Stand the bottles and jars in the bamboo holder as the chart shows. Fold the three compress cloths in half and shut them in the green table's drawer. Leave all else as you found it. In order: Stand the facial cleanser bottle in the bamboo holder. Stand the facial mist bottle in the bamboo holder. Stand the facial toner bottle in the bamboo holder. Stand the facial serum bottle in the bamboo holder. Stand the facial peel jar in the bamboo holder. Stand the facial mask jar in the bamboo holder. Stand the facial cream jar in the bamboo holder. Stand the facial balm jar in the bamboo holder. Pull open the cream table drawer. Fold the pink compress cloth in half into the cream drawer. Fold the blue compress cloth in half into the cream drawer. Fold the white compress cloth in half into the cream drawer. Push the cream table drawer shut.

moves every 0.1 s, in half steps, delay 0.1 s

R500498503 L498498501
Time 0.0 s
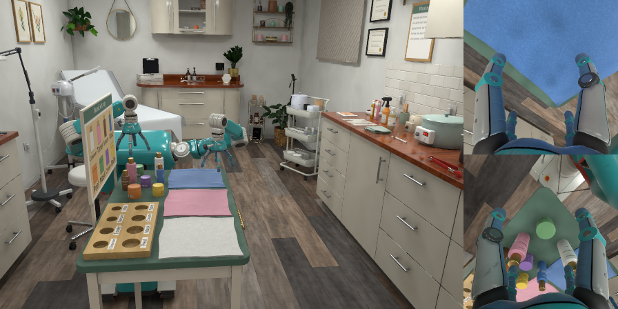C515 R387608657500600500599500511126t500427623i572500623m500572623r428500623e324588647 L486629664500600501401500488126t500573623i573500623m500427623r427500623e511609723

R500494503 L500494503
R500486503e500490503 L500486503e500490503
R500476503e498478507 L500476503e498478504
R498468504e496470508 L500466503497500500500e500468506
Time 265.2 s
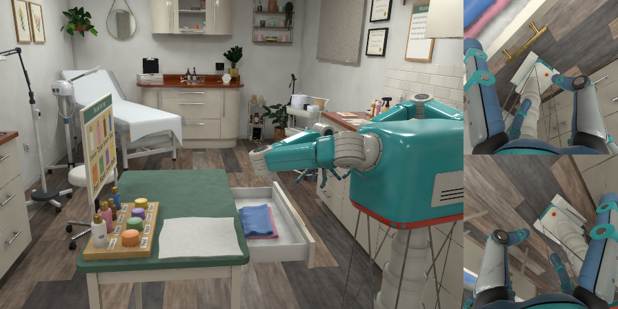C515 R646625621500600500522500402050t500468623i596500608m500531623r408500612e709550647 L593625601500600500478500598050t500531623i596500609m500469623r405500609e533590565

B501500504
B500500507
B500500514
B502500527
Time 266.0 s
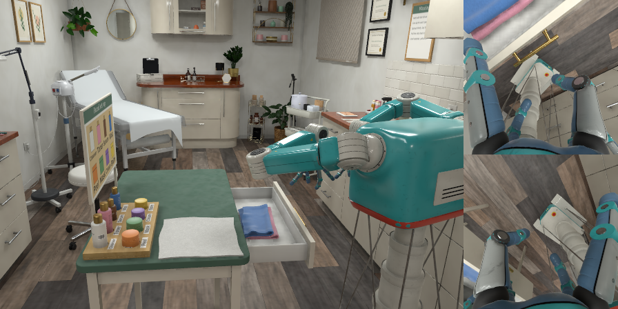C515 R635625623500600500533500406050t500468623i596500608m500531623r408500612e697550655 L585625597500600500467500594050t500531623i596500609m500469623r405500609e530590556

B513507556
B515509557
B516511557
B517513555
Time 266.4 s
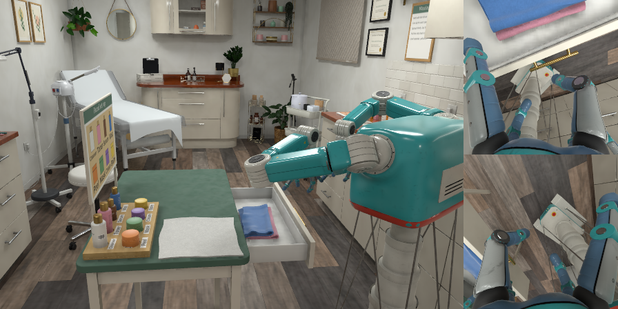C515 R615625621500600500554500416050t500468623i596500608m500531623r408500612e666550668 L572625585500600500446500584050t500531623i596500609m500469623r405500609e528590530

B518516554
B519518555
R499498498 L499498498 B521521559
B522523562
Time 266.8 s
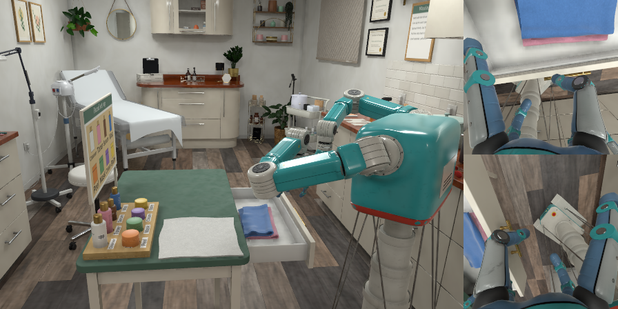C515 R595625617500600500571500430050t500468623i596500608m500531623r408500612e634550673 L561625572500600500428500570050t500531623i596500609m500469623r405500609e530590508

R499498498 B522525562
B521528562
B521530563
B521533563
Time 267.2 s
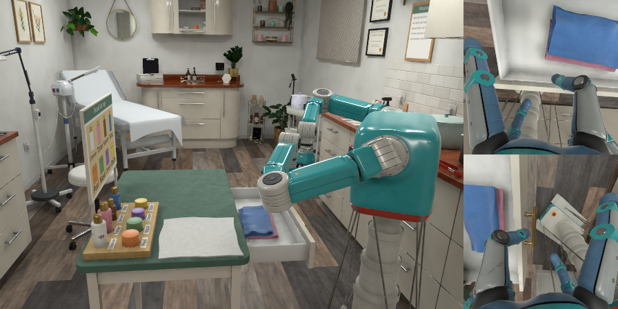C515 R573625607500600500586500450050t500468623i596500608m500531623r408500612e597550672 L552625555500600500413500550050t500531623i596500609m500469623r405500609e538590487

B521536562
B520538562
L502498499 B520540558
B519543555
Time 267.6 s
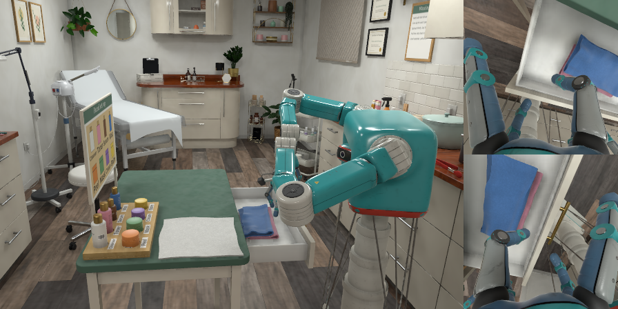C515 R557625596500600500595500469050t500468623i596500608m500531623r408500612e571550665 L547625540500600500405500530050t500531623i596500609m500469623r405500609e546590472

B517546552
B516548549
B515550543
B513553539
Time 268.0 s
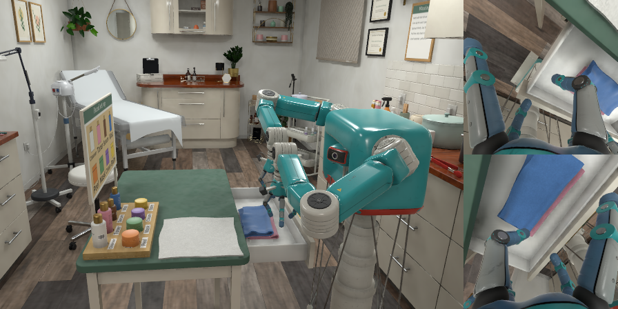C515 R542625581500600500600500490050t500468623i596500608m500531623r408500612e541550651 L545625524500600500400500509050t500531623i596500609m500469623r405500609e559590457

B511554535
B510557528
B508559522
B507560516
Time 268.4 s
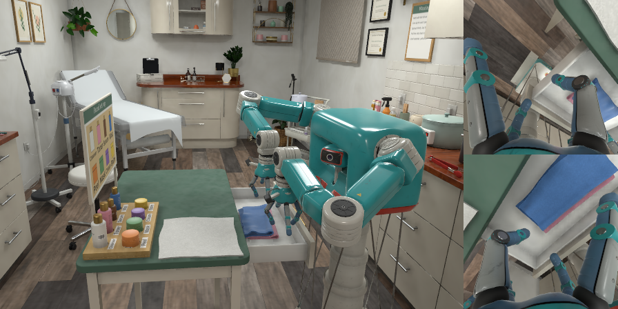C515 R534625568500600500600500506050t500468623i596500608m500531623r408500612e520550636 L545625512500600500400500493050t500531623i596500609m500469623r405500609e570590448

B506562510
B506563503
L501496502 B506564498
B506564498
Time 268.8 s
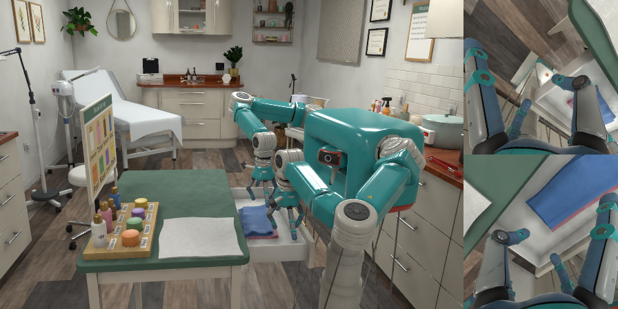C515 R531625562500600500599500513050t500468623i596500608m500531623r408500612e511550628 L546626508501600500401501487050t500531623i596500609m500469623r405500609e577590445

B507564498
B514564498
B525564490
B528564482
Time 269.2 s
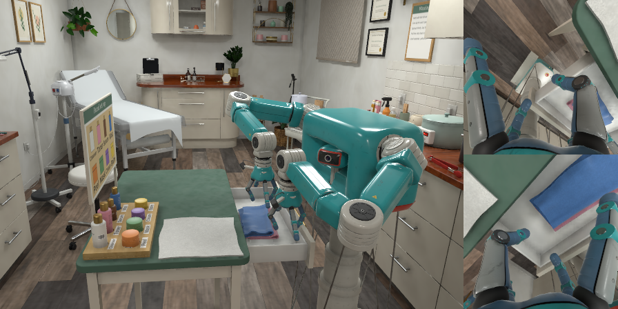C515 R529625559500600500599500516050t500468623i596500608m500531623r408500612e508550624 L546625505500600500401500484050t500531623i596500609m500469623r405500609e578590443

B520564480
hold
hold
hold
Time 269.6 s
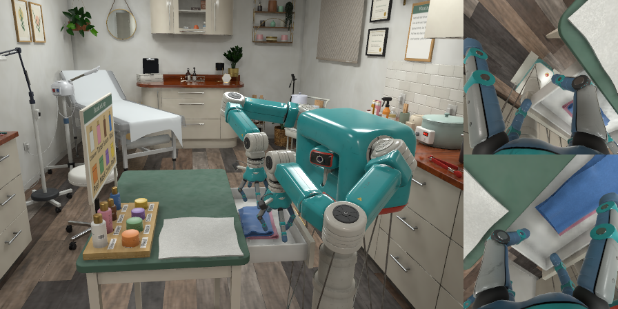C515 R524625561500600500599500510050t500468623i596500608m500531623r408500612e503550624 L538625506500600500401500489050t500531623i596500609m500469623r405500609e569590442

hold
hold
hold
hold
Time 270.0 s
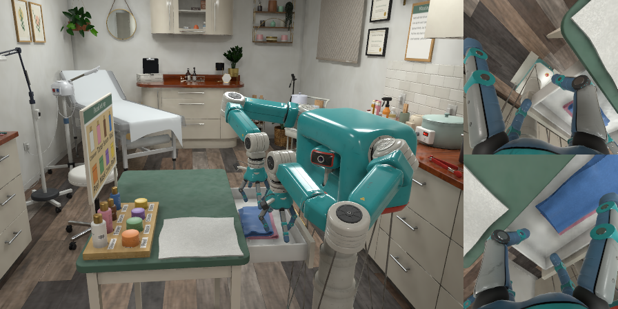C515 R524625558500600500599500515050t500468623i596500608m500531623r408500612e502550623 L540625504500600500401500485050t500531623i596500609m500469623r405500609e571590442

hold
hold
R497496500 L494496500 B500500501
R488498495 L486498496e496482495
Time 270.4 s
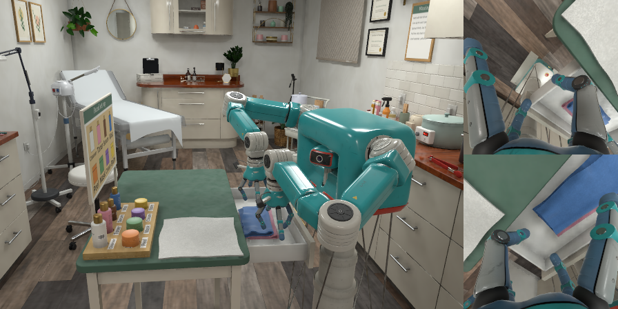C515 R524625561500600500599500511050t500468623i596500608m500531623r408500612e505550627 L537625507500600500401500489050t500531623i596500609m500469623r405500609e567590443

R478498487 L474498488e495468491
R458498493 L454498495e484462500
R445500494500502500500 L435498494500502500500e478462508
R444498487 L433496488e478474514
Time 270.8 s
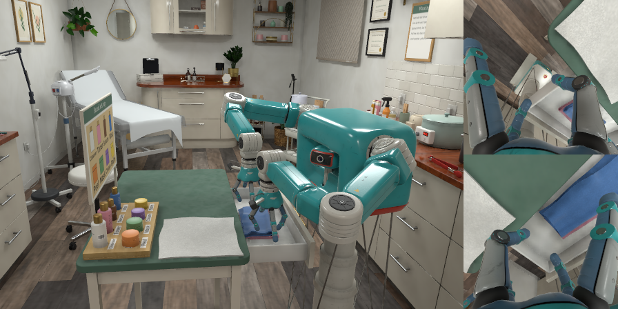C515 R517625559501600500599499512050t500468623i596500608m500531623r408500612e504551626 L530626504501600500401501488050t500531623i596500609m500469623r405500609e567584442

R442498478 L433496483
R437498477500498500500 L431498480
R435498479 L431498480
R440496478 L432498481500498503500
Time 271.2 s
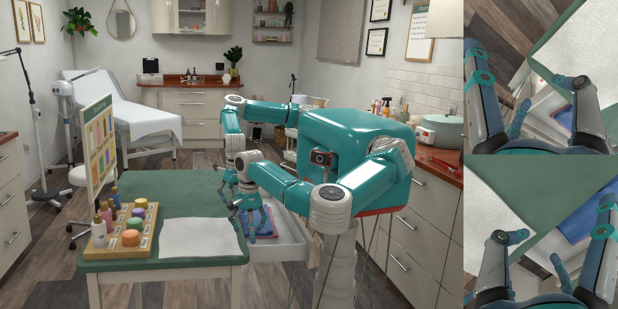C515 R503625555501600500599499512050t500468623i596500608m500531623r408500612e504553624 L514626500501600500401501489050t500531623i596500609m500469623r405500609e562580445

R441498479 L431498483
R438500482 L429498484
R439504480 L431502483
R443508482e504516468 L435506484
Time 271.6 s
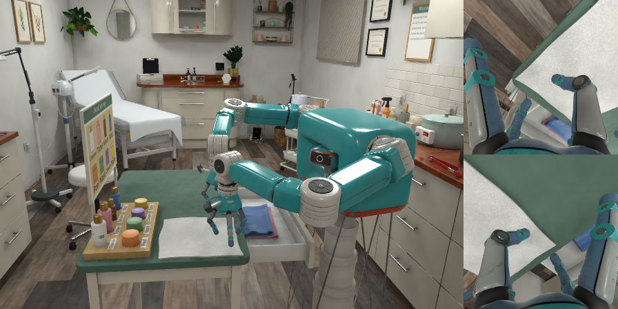C515 R489626550501600500599499512050t500468623i596500608m500531623r408500612e504556620 L499626497500600500401500488050t500531623i596500609m500469623r405500609e556579451

R449518483e506520466 L439518486
R453528485e507526468 L444528487
R463534490e507528471 L454534489
R472532492 L467532491
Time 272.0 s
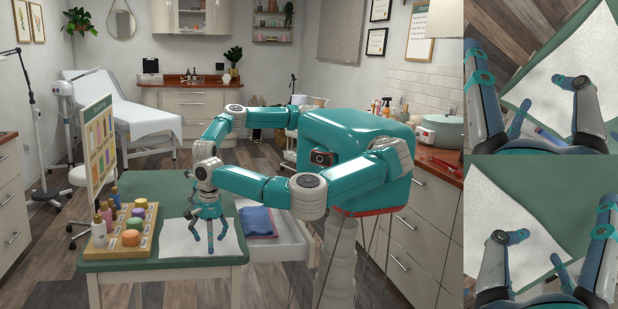C515 R478631547501600500599499512050t500468623i596500608m500531623r408500612e505561613 L486631493500600500401500488050t500531623i596500609m500469623r405500609e551579458

R484522493 L478522495
R492514496498500501500 L487516497
R496506498
L500500500
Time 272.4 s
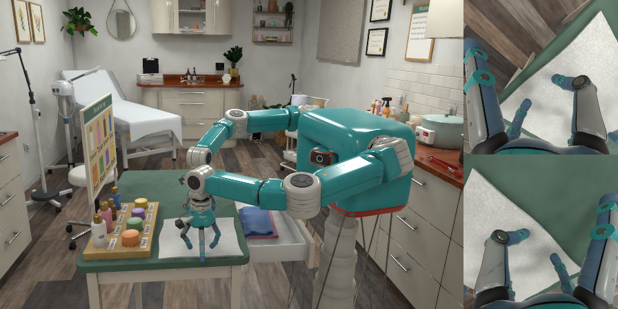C515 R475636546500600500599500512050t500468623i596500608m500531623r408500612e506565609 L482637492500600499401500488050t500531623i596500609m500469623r405500609e548580464

hold
hold
hold
hold
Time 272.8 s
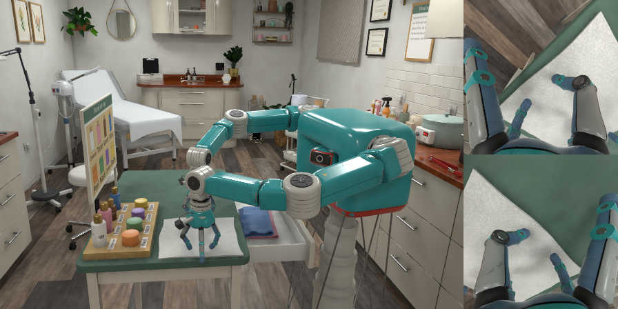C515 R475636546500600500599500512050t500468623i596500608m500531623r408500612e506566608 L481637492500600499401500488050t500531623i596500609m500469623r405500609e548580464

hold
L503496500
L501494502
hold
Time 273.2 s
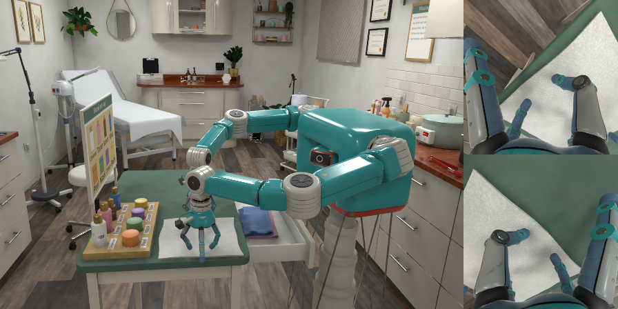C515 R475636546500600500599500512050t500468623i596500608m500531623r408500612e506566608 L481637492500600499401500488050t500531623i596500609m500469623r405500609e548580464

hold
hold
R501498502 L503498500
R501502502 L503502500
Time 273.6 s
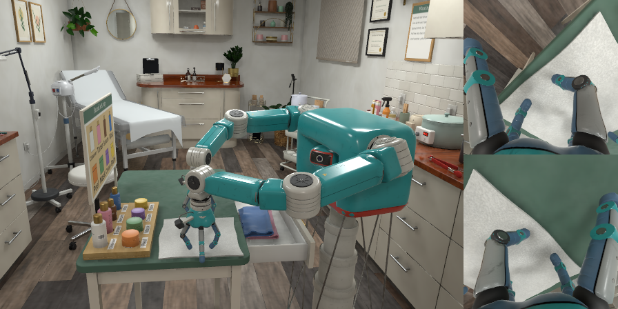C515 R475636546500600500599500512050t500468623i596500608m500531623r408500612e506566608 L481636492500600499401500488050t500531623i596500609m500469623r405500609e548580464

R503504500 L503506500
R503504500 L501506502
R501504502 L501504502
R501506502 L501504502
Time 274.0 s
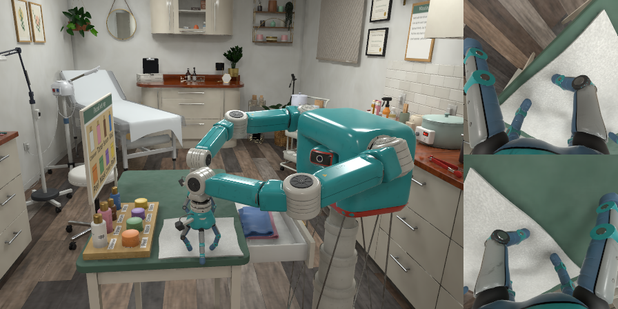C515 R475637546500600500599500512050t500468623i596500608m500531623r408500612e506566608 L482638492500600499401500488050t500531623i596500609m500469623r405500609e549581464

R503506500 L500506500
R503506500 L500506500
R503506500 L503506500
R503506500 L503506500
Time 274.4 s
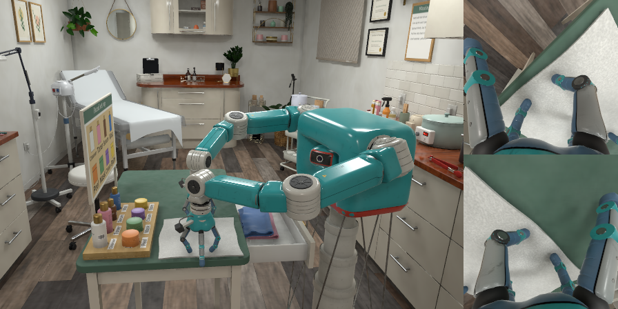C515 R475639546500600500599500512049t500469623i596500608m500531623r408500612e507567608 L481639492500600499401500488050t500531623i596500609m500468623r405500609e548582464

L501506502
L500506500
Lm500499501
R500506500m500502501
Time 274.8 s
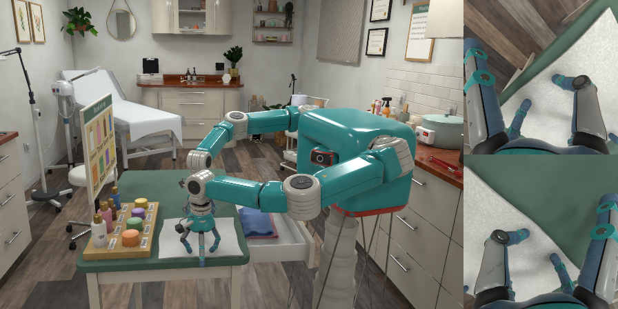C515 R475639546500600500599500512049t500468623i596500608m500531623r408500612e507567608 L481640492500600499401499488050t500531623i596500609m500468623r405500609e548582465

hold
L503506500t500501501
hold
hold
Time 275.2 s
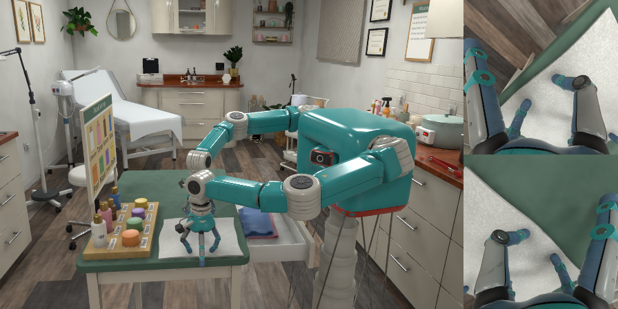C515 R474639546500600500599500512049t500469623i596500608m500532623r408500612e507568608 L482640492499600499401499488050t500532623i596500609m500469623r405500609e548582465

Rt500499501
Rt500504501m500496501 Lt500495500m500504501
Rt500504500
R503504500t500505500 Lt500494499
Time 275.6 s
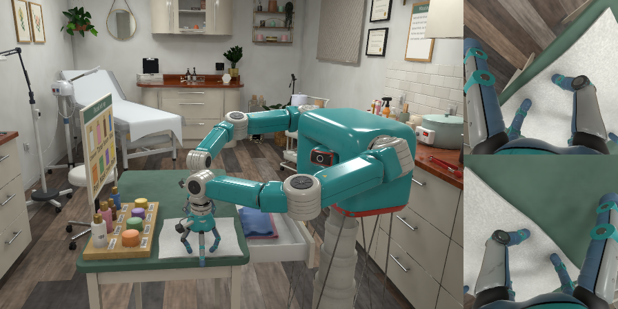C515 R474639546500600500599500512049t500469624i596500608m500531623r408500612e507568608 L482640492499600499401499488049t500531624i596500609m500469623r405500609e549582464

Rt500507500m500494500 L500506500t500499499m500506500
Lt500494498m500508498
Rt500502499m500496499 L501504502t500485494i498500502m500522491r501500501
Rt500512495i498500502m500484494r497500497 Lt500476489i495500504m500533483r504500503
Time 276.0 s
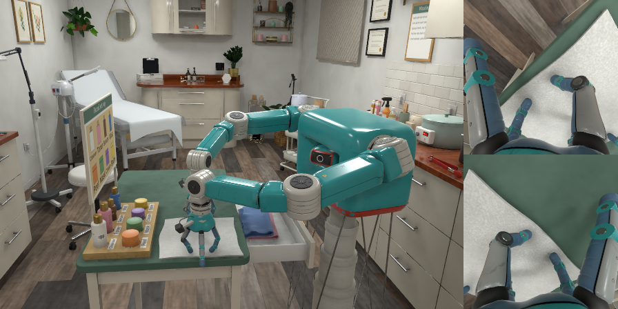C515 R475639546500600500599500512045t500472624i596500608m500530624r408500612e507567608 L482640493500600499401500488039t500525622i596500609m500473622r405500609e548582465

Rt500521490i496500503m500471486r499500499 L500504500t500477488i493500505m500533481r507500505
Rt500527486i495500504m500463479r502500502 Lt500484493i494500505m500521488r506500505
R503500500t500519489i495500504m500473484r504500503 L502500499i495500504m500511496r505500504
R503498500t500511495i495500504m500486493r504500503 L503500500i494500504r506500504
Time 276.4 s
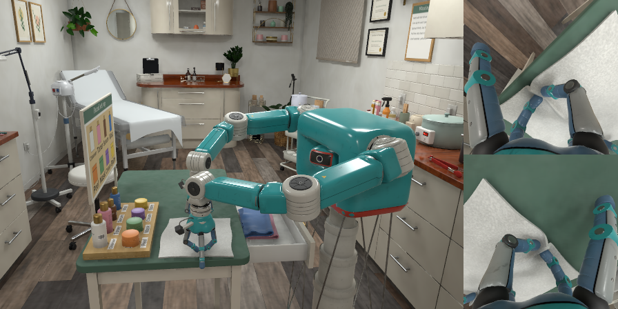C515 R474640546500600500599500512002t500491616i592500612m500506613r410500614e507568608 L481641492500600499401500488001t500509616i590500614m500494613r410500614e549582465

R503500500i495500504r504500503 L503504500t500489495m500514493
R501502502t500511495i494500504m500486493r504500503 L503506500t500485492i495500503m500517490r504500503
R501504502t500515492i494500504m500483490r503500502 Lt500483492i494500503m500517490r505500503
R501506502t500517491i494500504m500482489 Lt500482491i494500503m500518489
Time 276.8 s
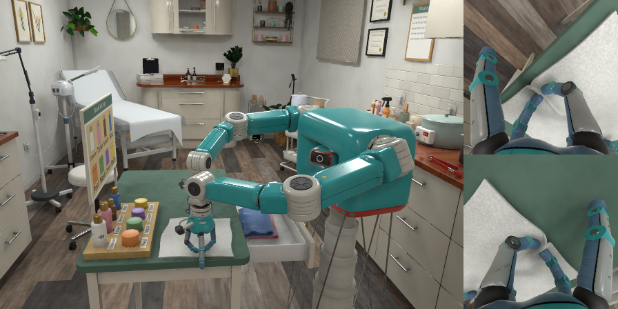C515 R475640546500600500599500512002t500490618i586500616m500505615r414500617e507568608 L481641492499600499401499488000t500510619i584500618m500496615r415500617e549582464

Rt500518491i494500503m500481489 Lt500481490m500519488r502500501
Rt500518490i494500503m500480487 L503508500t500481489i495500502m500521486r502500501
R503506500t500518489m500478486 L503508500t500481488i496500502m500522485r502500501
Rt500519487i495500502m500477484 L503508500t500481487m500523484
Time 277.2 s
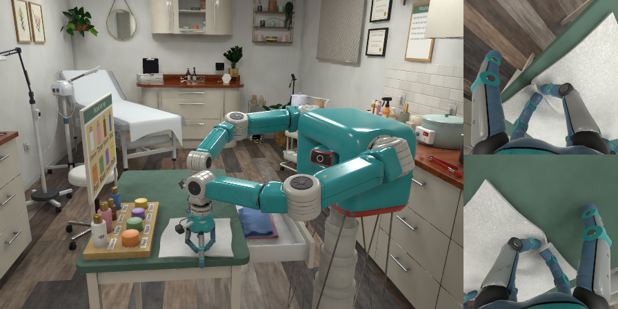C515 R474640546499600500599501512001t500492621i579500620m500506618r417500619e507568608 L481640492499600499401499488000t500508621i578500621m500495618r418500619e549582464

R501506502 L503508500m500523483r502500501
L503508500m500523482r502500501
R500504500 L503506500t500481486r502500501
Rm500476482 Lr502500501
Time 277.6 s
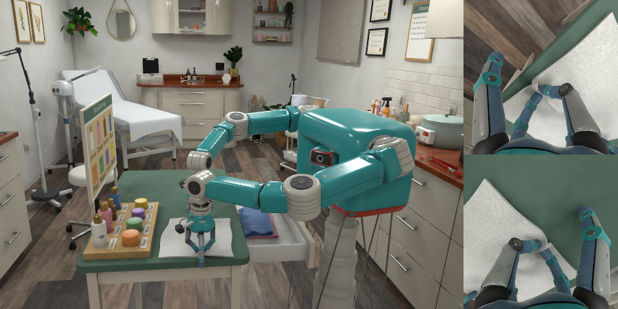C515 R475640546500600500599500512001t500493621i576500621m500507619r418500619e507568608 L481640492499600499401499488000t500508621i575500622m500495618r420500620e549582465

Lr502500501
hold
L503506500
hold
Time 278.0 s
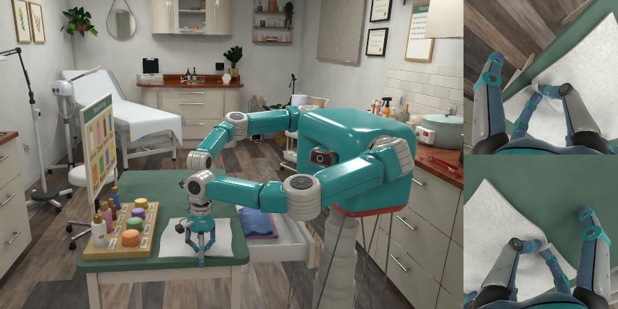C515 R475640546500600500599500512001t500493621i576500621m500507619r418500619e507568608 L481640492499600499401499488000t500508621i575500622m500495618r422500621e549582464

hold
hold
hold
hold
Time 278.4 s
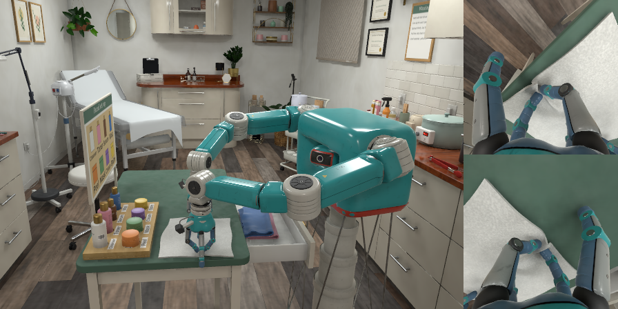C515 R475640546500600500599500512001t500493621i576500621m500507619r418500619e507568608 L481640492499600499401499488000t500508621i575500622m500495618r422500621e549582464

hold
hold
hold
hold
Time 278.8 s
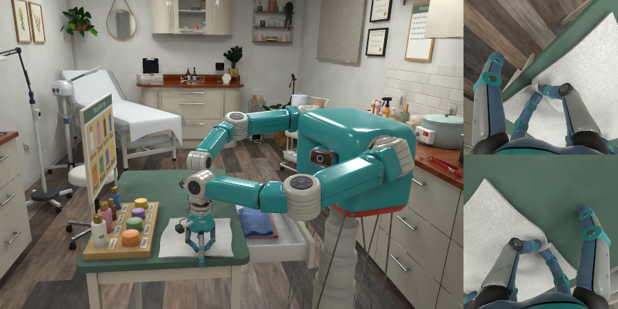C515 R475640546500600500599500512001t500493621i576500621m500507619r418500619e507568608 L481640492499600499401499488000t500508621i575500622m500495618r422500621e549582464

hold
hold
hold
hold
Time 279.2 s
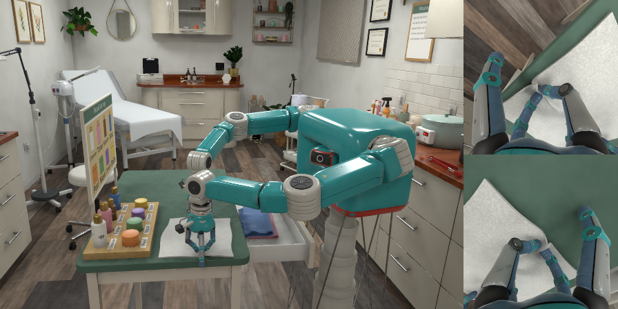C515 R475640546500600500599500512001t500493621i576500621m500507619r417500619e507568608 L481640492499600499401499488000t500508621i575500622m500495618r422500621e549582464

hold
L500494500502500499500t500483489i502500499m500521485r499500499
L502492499503500497500t500494496i510500495m500508495r492500495
L500490500t500507501i515500492m500492503r486500491
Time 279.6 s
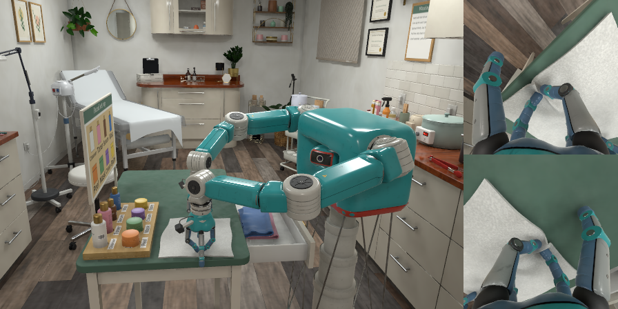C515 R475640546500600500599500512001t500493621i576500621m500507619r417500619e507568608 L481639492500600500401500488000t500508621i576500622m500495619r422500621e548582464

L498490501t500511502m500486504r484500489
L496490501t500512502i511500492m500484505r488500491
L494494500499500498500t500508501m500488503
L492496499500500497500t500503500i506500495m500495501
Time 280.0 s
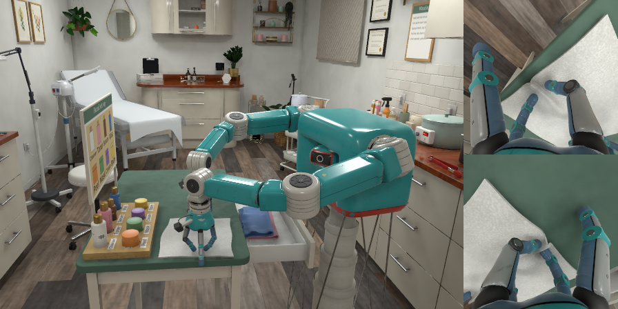C515 R475640546500600500599500512001t500493621i576500621m500507619r417500619e507568608 L481638492500600501401501488023t500519623i591500613m500483623r406500610e548581465

L492496499500500497500i504500496m500499500
L493496498500500497500t500499500
L494498500500500494500
L496498501
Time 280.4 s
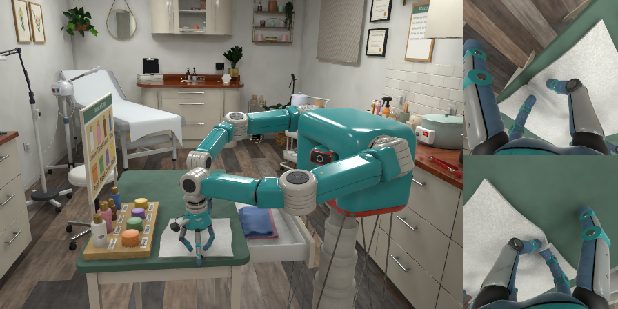C515 R475640546500600500599500512001t500493621i576500621m500507619r417500619e507568608 L479638492503600501401503488027t500520623i595500609m500480623r404500609e546580468

L497498500
hold
hold
hold
hold
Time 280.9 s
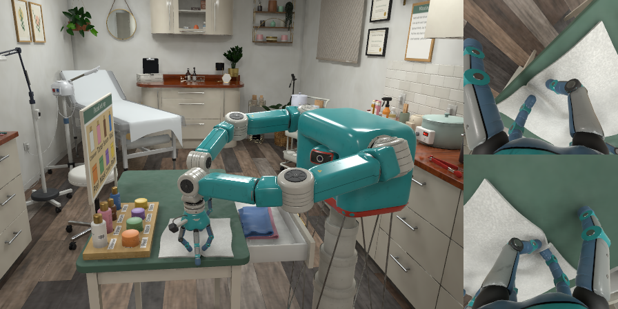C515 R475640546500600500599500512001t500493621i576500621m500507619r417500619e507568608 L479638492504600501401505488026t500520623i596500608m500480623r404500609e545580470

hold
L500498500
hold
L500498500
hold
L500498500
hold
L500502500
L500506500
L501508502
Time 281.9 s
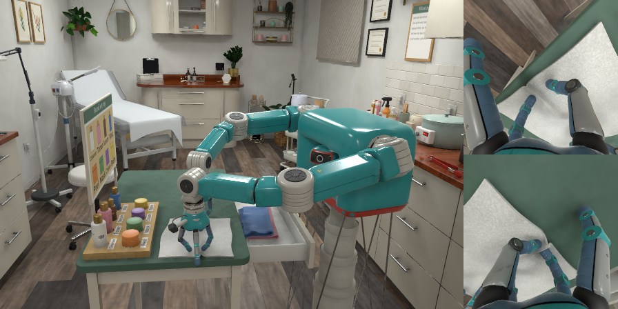C515 R475640546500600500599500512001t500493621i576500621m500507619r417500619e507568608 L478638492504600501401504488026t500520623i596500608m500480623r404500609e545580471

L503506500
L503506500
L500506500
Lt500500501
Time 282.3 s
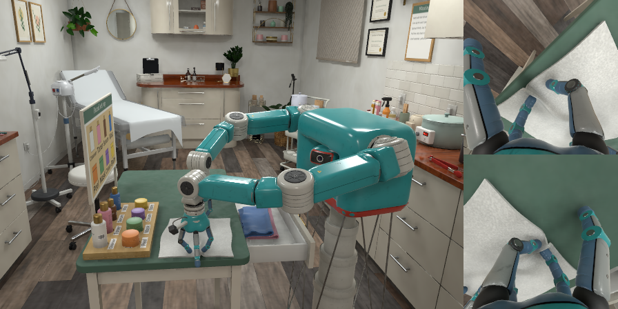C515 R475640546500600500599500512001t500493621i576500621m500507619r417500619e507568608 L478640492504600501401504488026t500519623i596500608m500480623r404500609e545580471

L503506500
L503506500t500501501m500501500
hold
hold
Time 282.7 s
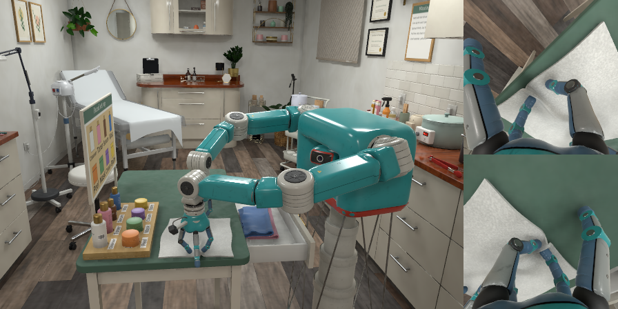C515 R475640546500600500599500512001t500493621i576500621m500507619r417500619e507568608 L478640492504600501401504488026t500519623i596500608m500480623r404500609e545580471

Lt500496501m500505500
Lt500496500
L503506500t500499500m500505500
Lt500501499m500506499
Lm500507499
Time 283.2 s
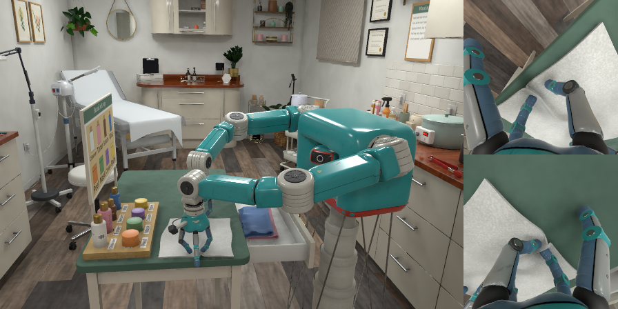C515 R475640546500600500599500512001t500493621i576500621m500507619r417500619e507568608 L478640492504600501401504488023t500519623i596500608m500483624r404500609e545580471

L503504500m500507499
Lt500496499m500507497
L500506500t500486494i499500501m500520488r503500503
Lt500478488i497500503m500531478r505500504
Lt500478486i495500504m500530476
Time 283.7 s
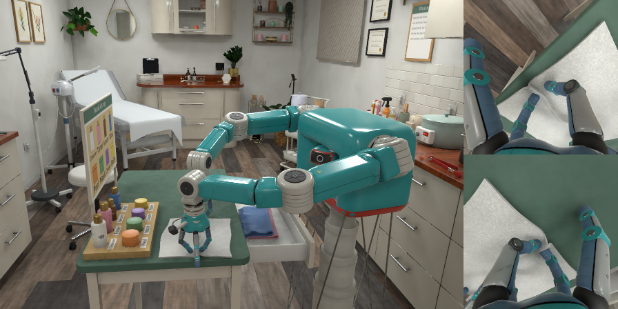C515 R475640546500600500599500512001t500493621i576500621m500507619r417500619e507568608 L478640492504600501401504488009t500514621i595500609m500492620r405500609e545580471

Lt500483489i495500504m500524481r505500504
L502504499i495500504m500523482r505500504
Lt500486491i495500504r506500504
Li494500504
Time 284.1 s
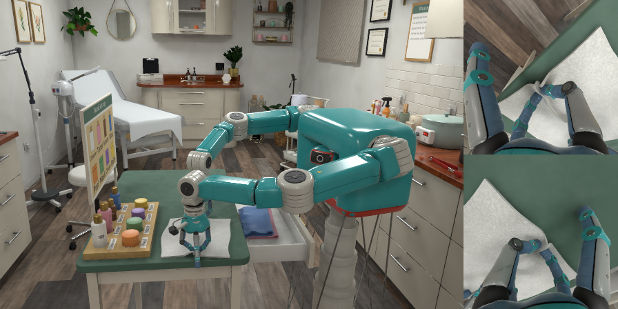C515 R475640546500600500599500512001t500493621i576500621m500507619r417500619e507568608 L479640492504600501401504488002t500509619i590500613m500494619r411500614e545581471

Li494500504r506500504
Li494500504r506500503
L500506500i494500503r506500503
Li494500503r506500503
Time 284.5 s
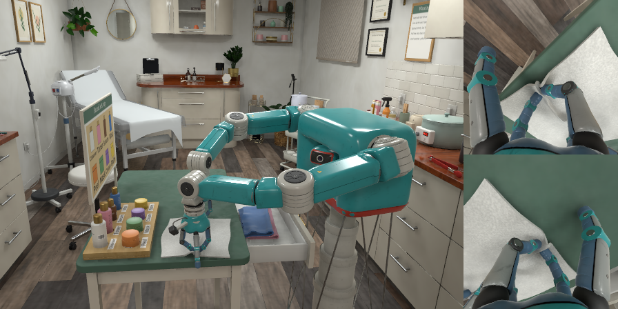C515 R475640546500600500599500512001t500493621i576500621m500507619r417500619e507568608 L479640492504600501401504488002t500510619i584500618m500494619r418500619e545581471

Li494500503r505500503
Li496500502r504500502
Li496500502
L502504499
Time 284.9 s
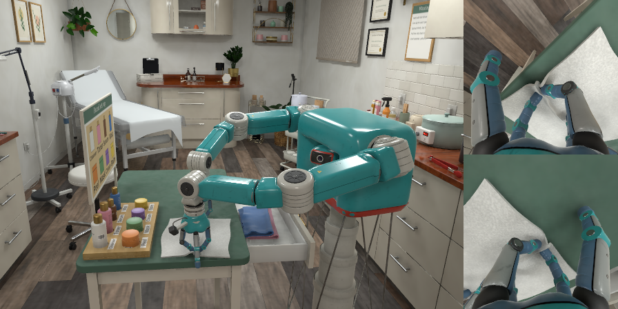C515 R475640546500600500599500512001t500493621i576500621m500507619r417500619e507568608 L478640492504600501401504488002t500510619i577500621m500494619r424500622e545581471

hold
hold
hold
hold
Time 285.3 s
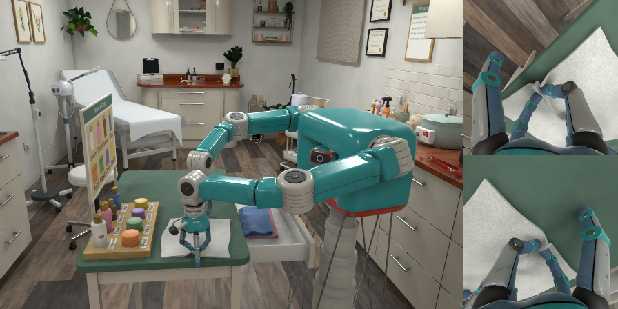C515 R475640546500600500599500512001t500493621i576500621m500507619r417500619e507568608 L479640492504600501401504488002t500510619i576500621m500494619r424500622e546581471

L500506500
hold
Lt500485491
hold
